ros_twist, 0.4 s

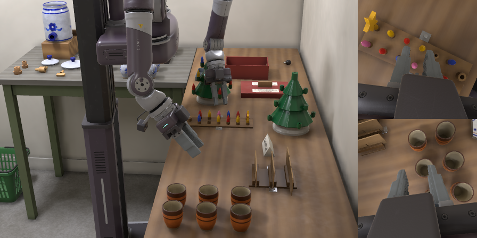R 189 -550 183, 62 -14 -77, -21 -98 0, 34. L 302 -15 84, 8 -55 -83, -99 -15 0, 24. Base. Camera 152 -1692 805, 0 91 -42, 100 -1 -3

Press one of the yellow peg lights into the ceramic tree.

right_twist: {linear: {x: 0.000, y: 0.000, z: 0.000}, angular: {x: 0.00, y: 0.00, z: 0.00}}
right_gripper: {position: 0.034}
left_twist: {linear: {x: -0.021, y: -0.004, z: -0.034}, angular: {x: 0.00, y: 0.00, z: 0.00}}
left_gripper: {position: 0.024}
cmd_vel: {linear: {x: 0.000, y: 0.000}, angular: {z: 0.000}}
